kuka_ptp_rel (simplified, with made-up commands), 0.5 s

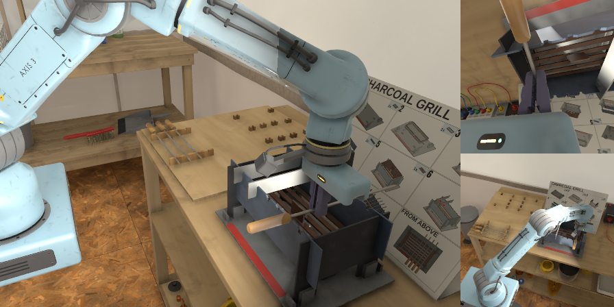R joints 44 44 10 74 -29 74 -52, 542 -375 166, 0 0 -100, 2 100 0, 3. Torso joints 425. Base. Camera 209 -739 510, 39 79 -47, 90 -44 1

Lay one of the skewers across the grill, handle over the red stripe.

PTP_REL {A1 0.59, A2 1.11, A3 0.03, A4 -0.87, A5 0.01, A6 -0.29, A7 -1.35}
GRIP(0.0)
